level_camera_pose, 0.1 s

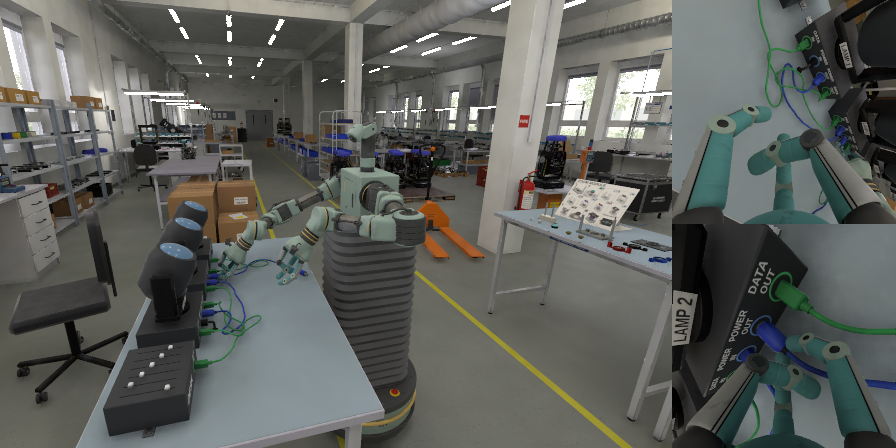R -473 619 1299, -62 77 -18, 74 64 21, 19, tips 0 29 102, 11 5 144, -10 4 143. L -183 486 1017, -62 76 -18, -73 -65 -21, 36, tips 0 -28 102, 22 -12 147, -21 -13 147. Base. Camera 1505, 0 29 96, 100 -1 0
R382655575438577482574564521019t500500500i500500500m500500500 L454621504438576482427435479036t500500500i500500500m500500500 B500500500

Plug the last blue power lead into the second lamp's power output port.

R381655575438577482574564521017t500500499i478490484m521491486 Lt500499500m500499500
